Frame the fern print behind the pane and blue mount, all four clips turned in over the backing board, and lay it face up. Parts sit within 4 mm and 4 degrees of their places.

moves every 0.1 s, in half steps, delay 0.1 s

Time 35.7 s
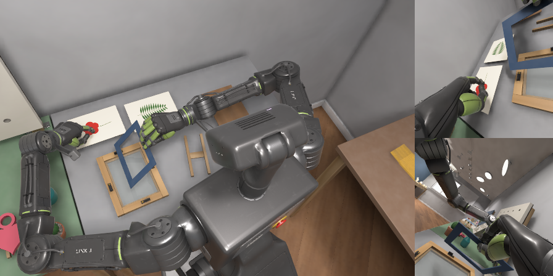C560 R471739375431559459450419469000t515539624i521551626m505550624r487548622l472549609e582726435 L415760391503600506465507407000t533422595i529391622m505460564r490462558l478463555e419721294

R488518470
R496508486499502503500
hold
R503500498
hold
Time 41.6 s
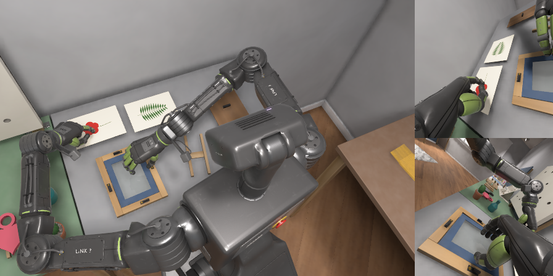C560 R463760375478597491411476462041t515519624i521575626m504575625r488576621l473578609e554700434 L415760391503600506465507407000t533422595i529391622m505460564r490462558l478463555e419721294

R418502580495528518500
R434500565497524514500
R453498546497518511500
R474498526498510508500
R490498511499506503500
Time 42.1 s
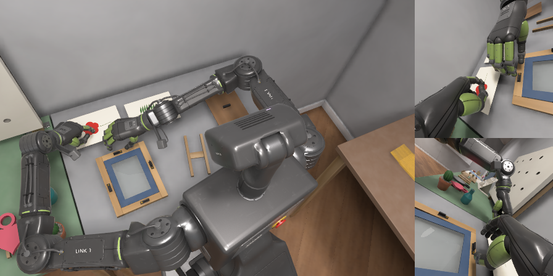C560 R445760392465593493409464482041t515519624i521575626m504575625r487576621l473578609e552709432 L415760391503600506465507407000t533422595i529391622m505460564r490462558l478463555e419721294

hold
R502498499
hold
R503498501
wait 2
R502516499
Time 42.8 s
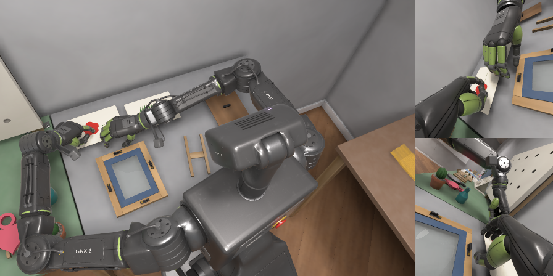C560 R444760392464593493408464483041t515519624i521575626m504575625r488576621l473578609e551709432 L415760391503600506465507407000t533422595i529391622m505460564r490462558l478463555e419721294

R503532498
R503530498
R502516499
R504506495
R507502493
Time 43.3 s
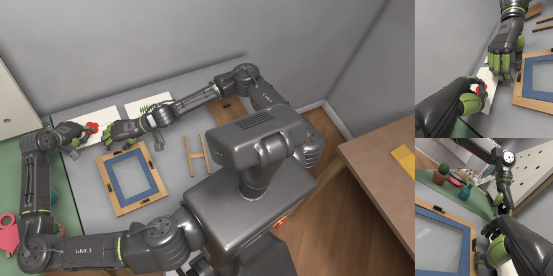C560 R444766392464593493408464483040t514519624i521575626m504575625r487576621l473578609e551714431 L415760392503600506465507407000t533422595i529391622m505460564r490462558l478463555e419721294

R506502491
R506500491498500501500t502498501
R506500491t502497501
R506500491t502497501
R506496494t502496501
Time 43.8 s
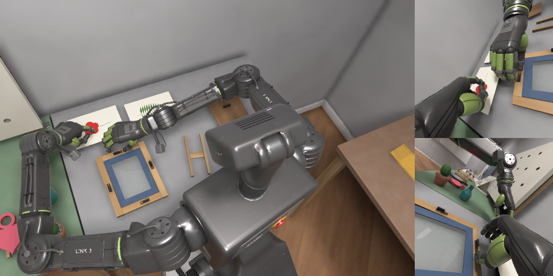C560 R445766390464593493409463483039t514520624i521575626m504575625r488576621l473578609e552715431 L415760391503600506465507407000t533422595i529391622m505460564r490462558l478463555e419721294

R505490497t503496501
R503472501t502496500
R501456502t500500499
R503466501
Rt499502500
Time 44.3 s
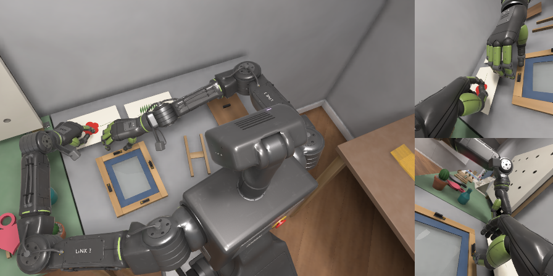C560 R445760390464593493409463484042t516518624i521575626m504575625r488576621l473578609e552711432 L415760391503600506465507407000t533422595i529391622m505460564r490462558l478463555e419721294

Rt499501500
hold
R504496502502498503500t500505500i500494500m500495500r500495500l500494500 L506496506
R518494510508484521500t500505500 L532488539
R531492519512470538500t500505500i500494500m500495500r500495500l500494500 L552482569
R540492527513462544500t500504500m500496500r500496500 L544484555
